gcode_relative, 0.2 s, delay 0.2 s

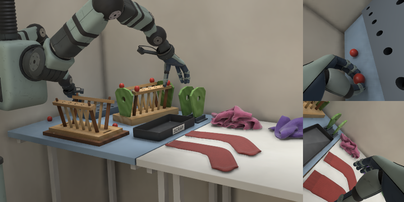R 503 -357 252, -1 0 -100, 100 0 -1, 81, tips 13 -10 103, 18 89 104, 3 90 105, -11 90 102. L 595 417 18, 0 1 -100, -85 -53 -1, 18, tips 12 -22 104, 20 -53 105, 5 -52 105, -8 -34 49. Base. Camera -658 -1449 531, 67 71 -21, 72 -70 -4

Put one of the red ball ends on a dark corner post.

T1 G91 G1 X0.2 Y0.4 Z0.0
T2 G91 G1 X-5.3 Y-7.8 Z23.0 A0.4 B0.4 C0.5 S2.8
